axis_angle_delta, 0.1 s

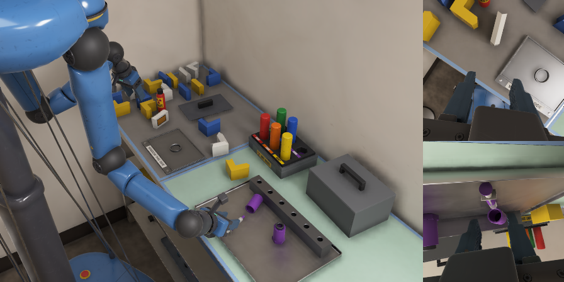R 223 -541 59, 78 -10 -62, 13 99 0, 38. L 457 26 213, 34 0 -94, 0 -100 0, 50. Base. Camera -564 -1024 1104, 65 45 -62, 55 -83 -3

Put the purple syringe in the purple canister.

right position: 0.0 0.0 -2.4; gripper: 1.7
left position: 0.0 0.0 0.0
